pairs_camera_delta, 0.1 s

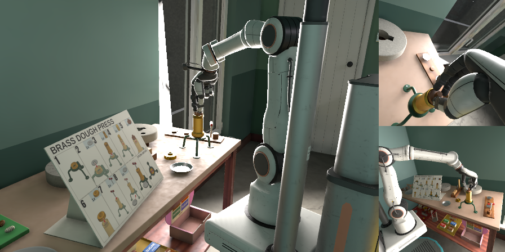R 43 -82 1394, -2 95 30, -21 -29 93, 11, tips 20 50 176, 34 83 179, 9 81 176, -15 60 80, -31 59 72. Base. Camera 548, 2 -95 -30

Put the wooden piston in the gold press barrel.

position x=+0 y=+6 z=+1 rotation rx=+0.0 ry=+0.0 rz=+0.0 grip=-11 thumb thumb_x=+2 thumb_y=+7 thumb_z=-2 index index_x=-1 index_y=-7 index_z=-2 ring ring_x=+0 ring_y=+0 ring_z=+0 little little_x=+1 little_y=+0 little_z=+0 | base forward=+0 left=+0 turn_left=+0.0
